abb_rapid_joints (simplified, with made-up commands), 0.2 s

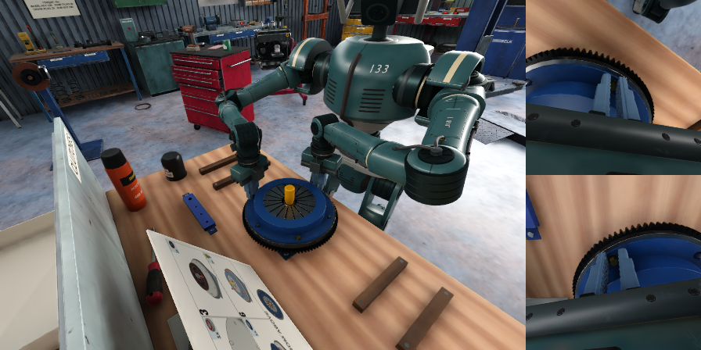R joints 66 33 -75 104 -108 96 152, 433 -116 87, -1 0 -100, -100 -8 1, 16. L joints 82 16 -101 126 -104 85 -56, 261 11 87, 1 0 -100, -21 98 0, 10. Torso joints 484. Base. Camera 778 347 593, -52 -61 -60, -74 68 -5
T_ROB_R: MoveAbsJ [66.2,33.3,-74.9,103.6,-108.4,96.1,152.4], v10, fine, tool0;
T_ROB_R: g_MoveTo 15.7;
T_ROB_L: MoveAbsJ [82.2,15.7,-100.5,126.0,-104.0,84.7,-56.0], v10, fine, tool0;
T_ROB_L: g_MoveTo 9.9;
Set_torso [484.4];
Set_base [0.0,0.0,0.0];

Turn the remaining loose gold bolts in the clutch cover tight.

T_ROB_R: MoveAbsJ [68.2,33.2,-77.2,102.8,-107.3,94.7,127.1], v50, fine, tool0;
T_ROB_R: g_MoveTo 24.7;
T_ROB_L: MoveAbsJ [84.4,15.6,-102.5,126.7,-103.7,82.7,-80.0], v50, fine, tool0;
T_ROB_L: g_MoveTo 0.0;
Set_base [0.1,0.1,0.0];
